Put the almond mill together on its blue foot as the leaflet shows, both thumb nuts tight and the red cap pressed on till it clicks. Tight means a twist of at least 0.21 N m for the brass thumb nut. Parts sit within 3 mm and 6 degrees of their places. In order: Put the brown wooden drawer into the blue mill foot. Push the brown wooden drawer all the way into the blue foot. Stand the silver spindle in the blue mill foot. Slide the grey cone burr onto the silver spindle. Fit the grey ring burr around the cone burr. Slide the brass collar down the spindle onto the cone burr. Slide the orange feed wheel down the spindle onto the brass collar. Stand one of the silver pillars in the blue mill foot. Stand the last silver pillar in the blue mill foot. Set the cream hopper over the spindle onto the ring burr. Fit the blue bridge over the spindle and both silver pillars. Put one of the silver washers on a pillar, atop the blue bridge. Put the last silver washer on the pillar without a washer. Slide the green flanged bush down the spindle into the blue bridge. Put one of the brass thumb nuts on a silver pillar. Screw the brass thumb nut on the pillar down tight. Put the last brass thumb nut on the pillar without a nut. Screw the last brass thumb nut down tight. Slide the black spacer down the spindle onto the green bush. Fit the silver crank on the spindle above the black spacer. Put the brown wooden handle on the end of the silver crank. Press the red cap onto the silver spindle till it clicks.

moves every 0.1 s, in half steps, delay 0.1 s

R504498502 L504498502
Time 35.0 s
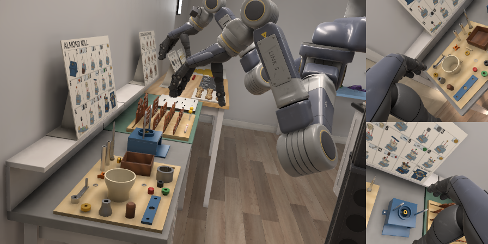C517 R501539563500600500409500541096t515488623i521606624m504606625r487607622l472604602e575543533 L518547454500600500591500459096t515512623i521394624m504394625r487393622l472396602e572557408

B504498504
B513492514
B525485528
B536480540
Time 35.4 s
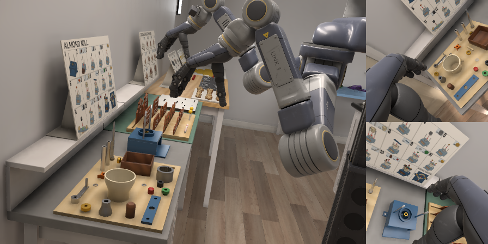C517 R496538561500600501407500537096t515488623i521606624m504606625r487607622l472604602e570543536 L518547453500600501593500463096t515512623i521394624m504394625r487393622l472396602e573557410

B545476548
B549473553
B550472554
R504498496 B547474551
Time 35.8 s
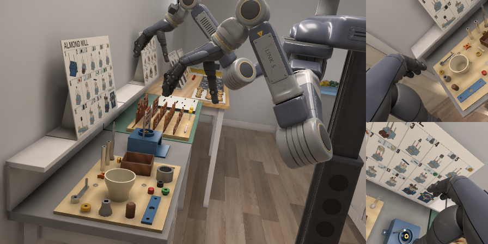C517 R473540559501600500403501522096t515488623i521606624m504606625r487607622l472604602e552543544 L512547456500600500597500478096t515512623i521394624m504394625r487393622l472396602e574557420

B541478545
B532483536
B521488523
B508495509
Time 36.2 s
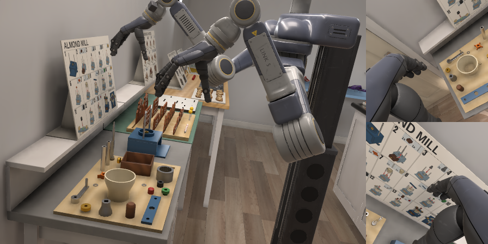C517 R458540553501600500401501511096t515488623i521606624m504606625r487607622l472604602e539543547 L509547455500600500599500489096t515512623i521394624m504394625r487393622l472396602e575557427

hold
hold
L504498500
hold
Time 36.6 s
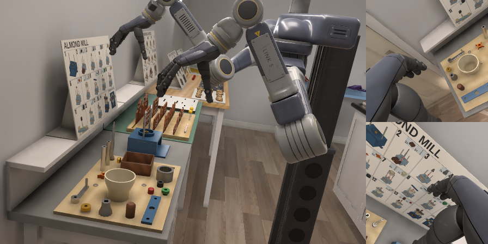C517 R460539551500600501401500511096t515488623i521606624m504606625r487607622l472604602e539543547 L511547454500600500599500489096t515512623i521394624m504394625r487393622l472396602e575557427

hold
hold
hold
hold
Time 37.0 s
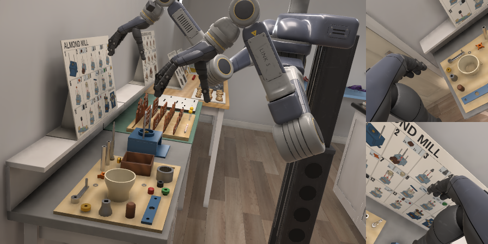C517 R458539553500600500401500511096t515488623i521606624m504606625r487607622l472604602e538543548 L509547455500600500599500489096t515512623i521394624m504394625r487393622l472396602e575557427

hold
hold
R498498506
R495496512500500504500
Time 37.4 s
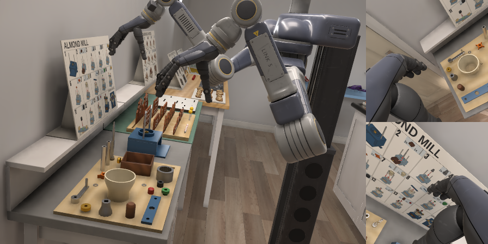C517 R459539552500600500401500511096t515488623i521606624m504606625r487607622l472604602e539543547 L510547454500600500599500489096t515512623i521394624m504394625r487393622l472396602e575557427

R491492521501500508500e487514519
R490488527503500512500e480522530
R486484533505498516500e479524536
R483484535505496518500e475526544
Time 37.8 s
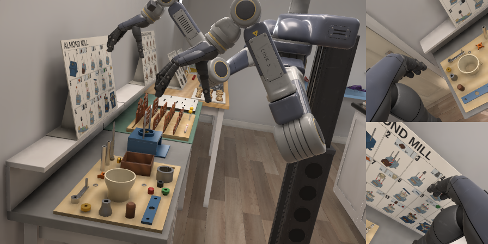C517 R455537558492600503401491511096t515488623i521606624m504606625r487607622l472604602e535547553 L509547454500600500599500489096t515512623i521394624m504394625r487393622l472396602e575557427

R483484537507494520500e474534556
R485488537509492519500e475538564
R488494533511488519500e477542572
R494502525513482517500e482544578
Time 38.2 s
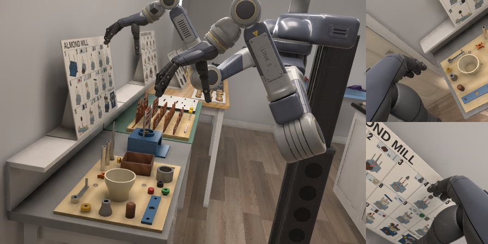C517 R451534565477597510403477503096t515488623i521606624m504606625r487607622l472604602e530555567 L509547454500600500599500489096t515512623i521394624m504394625r487393622l472396602e575557427

R501514516515478515500e488544583
R508528505517476511500e496546588
R518546497517472507500e504546590
R527562490514468501500e512546589
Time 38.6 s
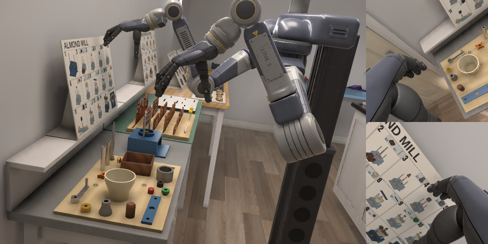C517 R451540567466593517407469481096t515488623i521606624m504606625r487607622l472604602e529565586 L509547454500600500599500489096t515512623i521394624m504394625r487393622l472396602e575557427

R539578483514464493500e520542585
R551590478511462489500e528540580
R564598473507462483500e534538576
R576600470505462480500e537534568
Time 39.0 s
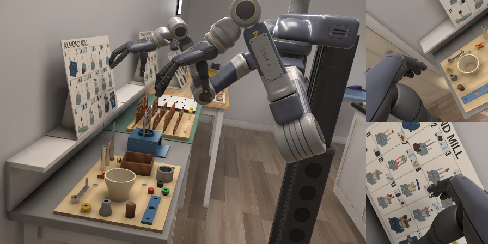C517 R462560561469594516414479453096t515488623i521606624m504606625r487607622l472604602e535574604 L509547455500600500599500489096t515512623i521394624m504394625r487393622l472396602e575557427

R584596470500464476500e540530559
R590592471498466474500e542526551
R592580473496468474500e541524543
R590568473494472476500e539520535
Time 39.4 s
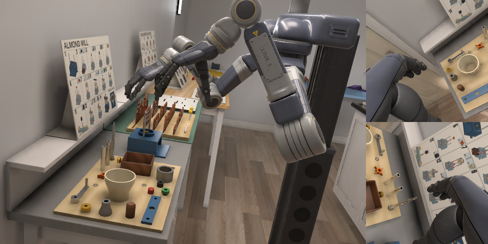C517 R482581554483598509427493432096t515488623i521606624m504606625r487607622l472604602e545581616 L509547454500600500599500489096t515512623i521394624m504394625r487393622l472396602e575557427

R584554476492476476500e534516528
R575542481492480478500e528514520
R563530483493484484500e521510517
R547518489495488488500e515506511
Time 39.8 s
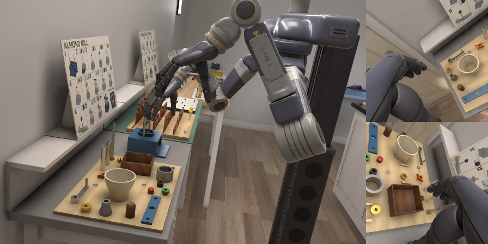C517 R499591548496600502438499421096t515488623i521606624m504606625r487607622l472604602e552584620 L509547454500600500599500489096t515512623i521394624m504394625r487393622l472396602e575557427

R528510494495494492500e508502505
R514504499498498496500
hold
hold
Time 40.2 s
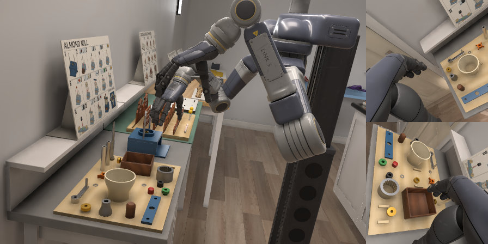C517 R502592547500600500440500420096t515488623i521606624m504606625r487607622l472604602e553585621 L509547454500600500599500489096t515512623i521394624m504394625r487393622l472396602e575557427

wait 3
R502498504
hold
hold
R500486532494498504500t500501501i500499501m500498500r500498500l500499501
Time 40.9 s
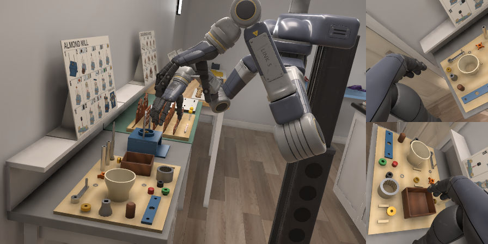C517 R502592548500600500440500420096t515488623i521606624m504606625r487607622l472604602e553585621 L509547454500600500599500489096t515512623i521394624m504394625r487393622l472396602e575557427

R499472564491496509500t500510501i500490501m500490500r500490500l500493504
R496464588487496511500t500512501i500487501m500488500r500488500l500492504
R495462599485494511500t500515501i500487500m500488500r500488500l501492504
R493460603485494511500t500513500i500488500m500488500r500488500l501492503
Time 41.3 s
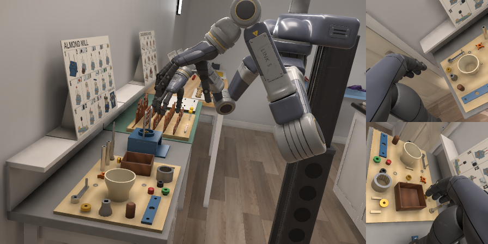C517 R501585565492599490444488418078t515501624i521592625m504594625r488594622l472596606e564588627 L509547455500600500599500489096t515512623i521394624m504394625r487393622l472396602e575557427

R493460603485494511500t500512500i500488500m500488500r500488500l500492503
R493460601485494509500t500512500i500488500m500488500r500488500l500491502
R493460601485496509500t500512500i500488500m500488500r500488500l500486501
R491460603485496511500t500510500i500488500m500488500r500488500l500488500
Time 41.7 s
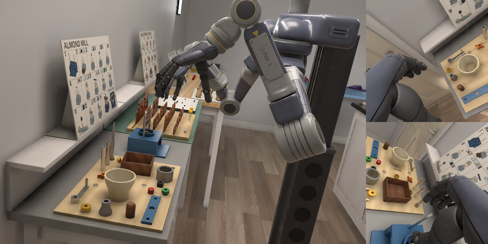C517 R499576586484596478448473419047t515516625i521577625m504579625r488579622l473583610e570588632 L509547454500600500599500489096t515512623i521394624m504394625r487393622l472396602e575557427

R491460603485494511500t500509500i500488500m500488500r500488500l500490499e509482537
R493460603485494509500t500509500i500495500m500490500r500495500l500490500
R493460603483496509500t500504500i500496500m500495500r500495500l500495500
R493460601483494509500t500504500i500498500m500497500r500496500l500495500
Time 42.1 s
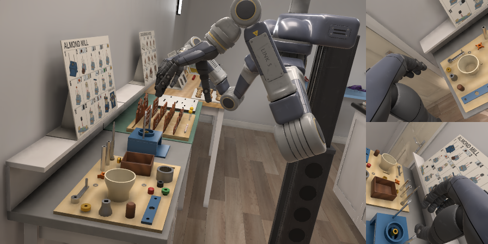C517 R497567609477591465455459421025t515526625i521566625m504566625r488568622l472570609e572584639 L509547455500600500599500489096t515512623i521394624m504394625r487393622l472396602e575557427

R493462597485494509500t500502499l500497500
R494468581487496509500t501509498i500494499m500496499
R496476560490498507500t500503499i500498499m500499499
R500486532t500507499i500496499m500498499
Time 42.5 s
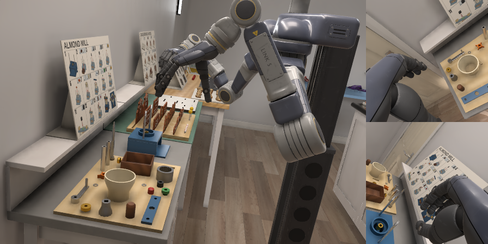C517 R495559626473585455460448425015t516532623i521561625m504563625r488565622l472567609e569578646 L509547455500600500599500489096t515512623i521394624m504394625r487393622l472396602e575557427

Rt499497501i500503500m500502500
R502500498500500500500i500503501m500501501
R502500498
hold
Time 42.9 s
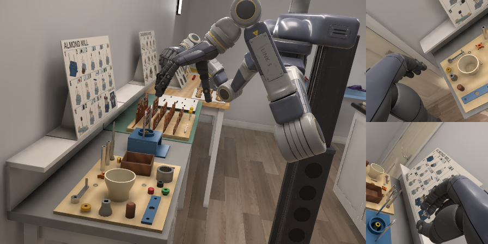C517 R495559627473585455461447425019t515530624i521564625m504564625r488565622l472567609e569577646 L509547455500600500599500489096t515512623i521394624m504394625r487393622l472396602e575557427

L502500500
L504504500500500498500
L508512497502498496500
L512520495502498494500
L514524493501498492500e520508503
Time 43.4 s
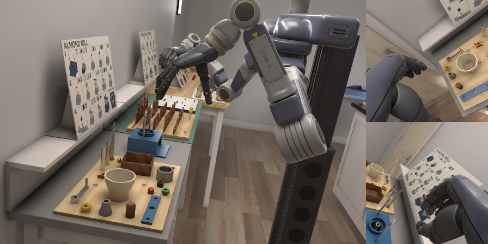C517 R495559627473585455461447425020t515530624i521564625m504564625r488565622l472567609e569577646 L510550454503600501599497490096t515512623i521394624m504394625r487393622l472396602e576558428

L515530491503498490500e526508504
L519536491505496490500e529512508
L524544492505496488500e531516510
L528550494505496486500e535516512
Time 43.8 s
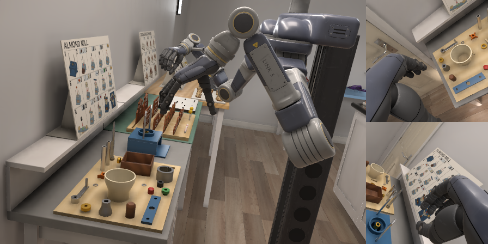C517 R495559627473585455461447425020t515530624i521564625m504564625r488565622l472567609e569577646 L515558452512599504599489492096t515512623i521394624m504394625r487393622l472396602e583561429

L530552496507496483500e537518515
L534556498509496483500e539520519
L538562501511496483500e544522523
L541566507513498481500e544524525
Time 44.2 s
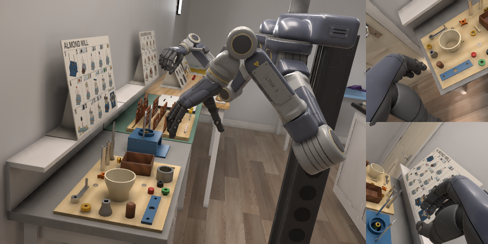C517 R495559627473585455461447425020t515530624i521564625m504564625r488565622l472567609e569577646 L522571452524596511597476494096t515512623i521394624m504394625r487393622l472396602e592566433

L543566513515498481500e544522529
L545566519517498483500e545524535
L546568527519500483500e545526541
L547566537519500485500e541528545
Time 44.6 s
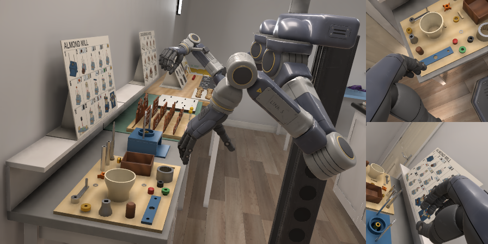C517 R495559627473585455461447425020t515530624i521564625m504564625r488565622l472567609e569577646 L532586457538590524593464490096t515512623i521394624m504394625r487393622l472396602e602571441

L545564545521500486500e540528549
L542560553523502486500e536528552
L539556561525502488500e532526556
L533550568527502492500
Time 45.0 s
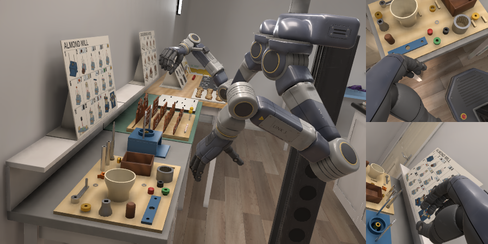C517 R495559627473585455461447425020t515530624i521564625m504564625r488565622l472567609e569577646 L542599469547580538588456483096t515512623i521394624m504394625r487393622l472396602e611578453

L525542574528504496500
L518534583528506500500
L510526587528506504500e507528568
L500516588529508506500e499532570
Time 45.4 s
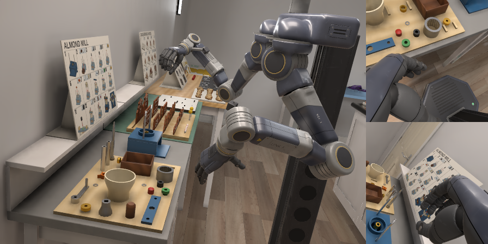C517 R495559627473585455461447425020t515530624i521564625m504564625r488565622l472567609e569577646 L546607488550569553587461470096t515512623i521394624m504394625r487393622l472396602e615584468

L490508589527508510500e491530567
L482498586527508514500e485526565
L474488582525508516500e478526562
L468482579522510520500e470524558
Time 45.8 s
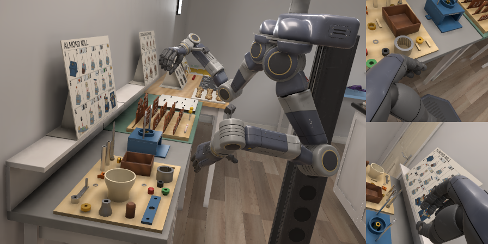C517 R495559627473585455461447425020t515530624i521564625m504564625r488565622l472567609e569577646 L542607508547562563587476457096t515512623i521394624m504394625r487393622l472396602e612590482

L461474573520510525500e464524553
L455468565518510527500e459522547
L452464558514510529500e453518540
L451460550510510529500e450516532
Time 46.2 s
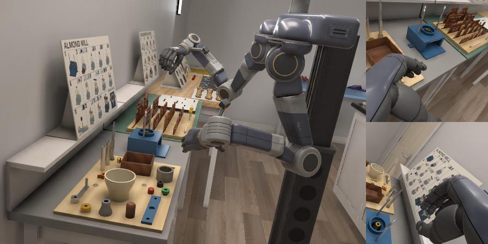C517 R495559628473585455461447425020t515530624i521564625m504564625r488565622l472567609e569577646 L532600523541562567586500448096t515512623i521394624m504394625r487393622l472396602e603595493

L451456542508510531500e448516524
L452456534504510532500e445514516
L454458525500510532500e444512508
L457460517496510532500e446508498
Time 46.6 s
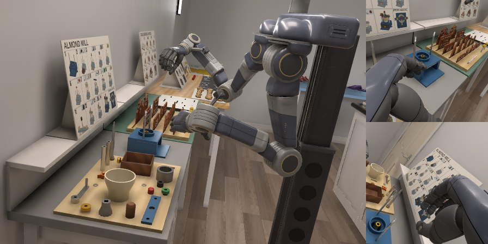C517 R495559628473585455461447425020t515530624i521564625m504564625r488565622l472567609e569577646 L522592531532567567580519443096t515512623i521394624m504394625r487393622l472396602e593597496

R502498498 L461462511494510532500
L464466507490510531500
L466474500488508527500e452502477
L470478496486508525500e458500469
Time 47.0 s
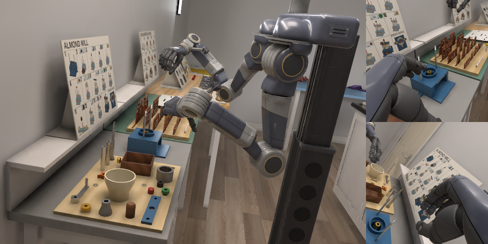C517 R495559628473585455461447425020t515530624i521564625m504564625r488565622l472567609e569577646 L511585533519578559567534434096t515512623i521394624m504394625r487393622l472396602e579599494

L473484488482508525500e459498461
L479490485482510523500e465496460
L483496483481510519500e471494458
L487500481479508518500e475492456
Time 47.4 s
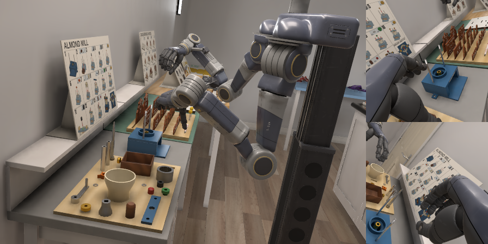C517 R495559627473585455461447425020t515530624i521564625m504564625r488565622l472567609e569577646 L506583530509587548557535426096t515512623i521394624m504394625r487393622l472396602e572598487

L490506479479508516500e481492455
L494510476479508512500e485490455
L496514474479506510500e489488455
L498516472478506508500e493486456
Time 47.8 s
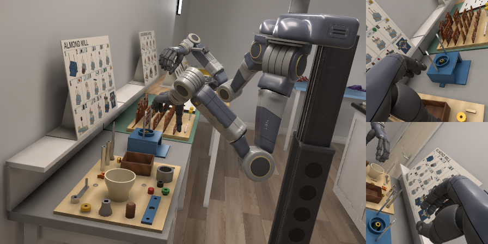C517 R495559627473585455461447425020t515530624i521564625m504564625r488565622l472567609e569577646 L503585525501595531549526417096t515512623i521394624m504394625r487393622l472396602e568595475

L500518472480506507500e497486458
L502520472482506505500e501486460
L506520471482506503500e501486462
L508520471482504501500e501486464
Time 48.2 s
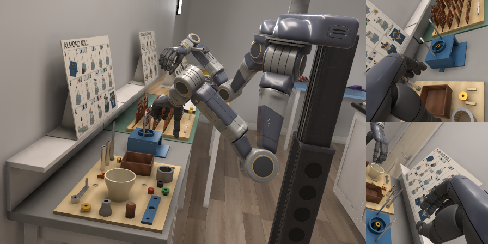C517 R495559627473585455461447425020t515530624i521564625m504564625r488565622l472567609e569577646 L503590518499599517544516411096t515512623i521394624m504394625r487393622l472396602e568593466

L508520473484504499500e504486468
L508518475488504499500e506486471
L508516477488504499500e506488475
L509516481490502499500e504490478
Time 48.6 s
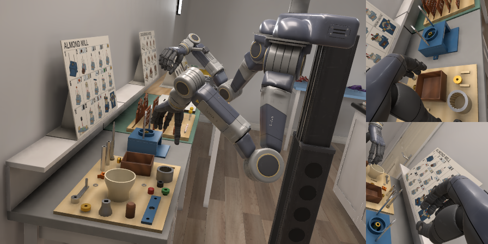C517 R495559627473585455461447425020t515530624i521564625m504564625r488565622l472567609e569577646 L504594512499600506541506409096t515512623i521394624m504394625r487393622l472396602e569590460

L509514483492502499500e505492482
L507510485494502500500e503494486
L505506490494502500500e503494490
L506504494e502494494
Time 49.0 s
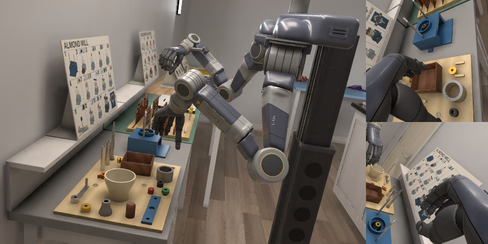C517 R495559627473585455461447425020t515530624i521564625m504564625r488565622l472567609e569577646 L505597509500600501540501408096t515512623i521394624m504394625r487393622l472396602e570588457

hold
hold
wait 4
L504498498
hold
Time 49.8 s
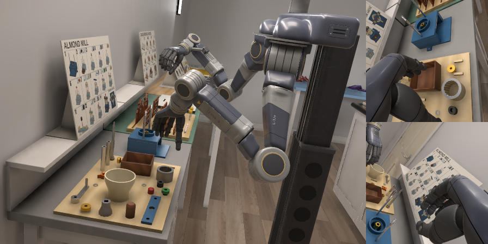C517 R495559627473585455461447425020t515530624i521564625m504564625r488565622l472567609e569577646 L506597509500600500540500408096t515512623i521394624m504394625r487393622l472396602e571588457

hold
L502500500
hold
Li501500500m501500500r500516501l500505502
Li502500500r500543492l502529507
Li502500500m502500500r502562465l506557491
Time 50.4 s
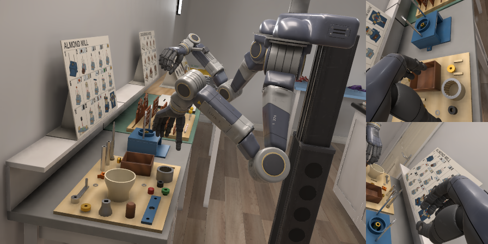C517 R495559627473585455461447425020t515530624i521564625m504564625r488565622l472567609e569577646 L506597509500600500540500408096t515512623i522395624m505394625r487414622l472406606e571588457

Lr503547448l507557463
Ll504531455
Lr501503481l501507468
Ll500500490
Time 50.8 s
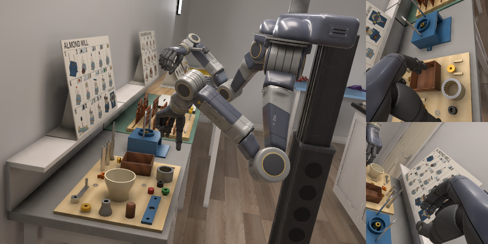C517 R495559627473585455461447425020t515530624i521564625m504564625r488565622l472567609e569577646 L506597509500600500540500408096t515512623i523394624m506394625r490461570l478461564e571588457

L502500500500498500500r500499496l501500496
L496496504500484500500
L489494509498466502500r500500498
L483492515498450502500r500500499
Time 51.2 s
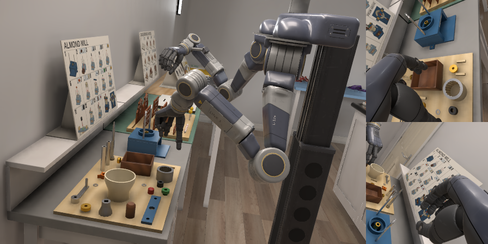C517 R495559627473585455461447425020t515530624i521564625m504564625r488565622l472567609e569577646 L504597510499600500551500414096t515512623i523394624m506394625r490460567l479461560e572590459

L479490518498442502500
L477490518496440504500
L475492518496438504500
L475490518496438502500
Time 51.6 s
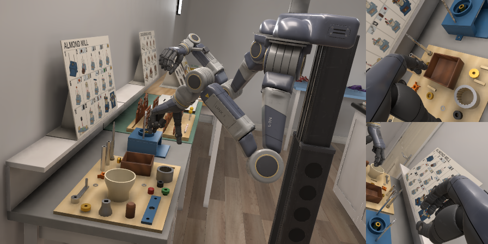C517 R495559627473585455461447425020t515530624i521564625m504564625r488565622l472567609e569577646 L499595514498600497584500446096t515512623i523394624m506394625r490460566l479461560e569592466

L477490518496438502500
L475492516496438502500e430488507
L475492516496438500500e419480510
L475490518496438500500e411476522
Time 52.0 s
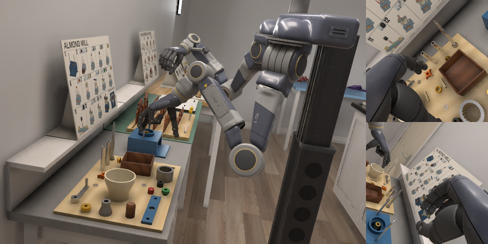C517 R495559627473585455461447425020t515530624i521564625m504564625r488565622l472567609e569577646 L493593518500600493599499490096t515512623i523394624m506394625r490460566l479461560e555590468

L475490518496440502500
L483492513496454502500
L489490511498470500500e464492535
L493492509500480500500e500516562
